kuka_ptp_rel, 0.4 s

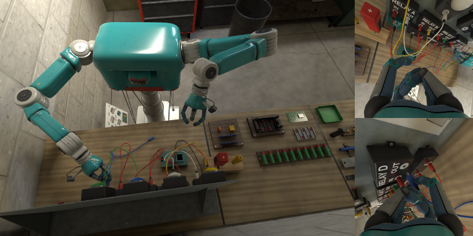R joints 80 50 -67 88 -101 45 56, 628 -103 1042, 53 52 -67, -82 13 -55, 0, tips 0 22 80, 12 0 123, 0 -7 98, -10 0 122. L joints 126 90 -93 129 -81 66 50, 424 249 1194, 58 -17 -80, 76 -24 60, 0, tips 0 -22 80, 15 0 123, 0 8 98, -15 0 123. Torso joints 440. Base. Camera 712 187 1860, -42 1 -91, 0 100 1

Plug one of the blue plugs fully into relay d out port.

R: PTP_REL {A1 0.65, A2 -0.89, A3 0.02, A4 -1.97, A5 1.37, A6 1.17, A7 -0.61}
